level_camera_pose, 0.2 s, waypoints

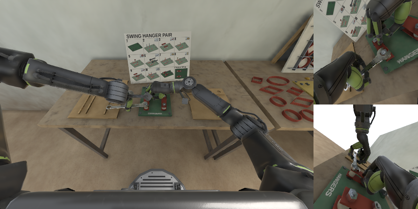R -46 419 394, -62 79 2, -79 -62 1, 0, tips 21 44 80, 17 50 125, 6 44 75, -10 40 66, -22 38 60. L -143 433 344, -13 99 -4, 4 -4 -100, 4, tips 18 -33 107, 19 -59 108, 7 -45 62, -10 -43 56, -22 -42 51. Base. Head 0 50. Camera 463, 0 77 64, 100 0 0
R489605348438579502421438501000t500500500i500500500m500500500r500500500l500500500 L464608336487599496504496400004t500500500i500500500m500500500r500500500l500500500 B500500500 E500500

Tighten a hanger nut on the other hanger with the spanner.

R488607348439580502420439501000i500501500 L464608336487599496503496400000t502477485i505522484m500501501
